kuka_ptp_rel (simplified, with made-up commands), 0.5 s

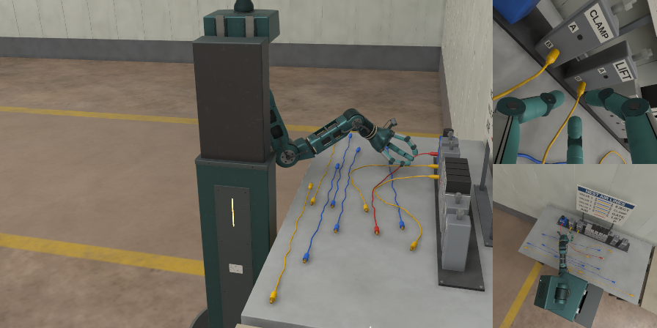R joints 65 13 106 6 -69 79, 243 -526 91, -22 -87 -44, -89 0 45, 30, tips 0 -23 152, 20 12 153, -21 12 152. Torso joints 663. Base. Camera -1620 -494 874, 87 27 -40, 28 -96 -4

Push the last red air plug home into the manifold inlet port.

PTP_REL {A1 4.61, A2 -3.67, A3 8.33, A4 -11.71, A5 -6.77, A6 14.97}
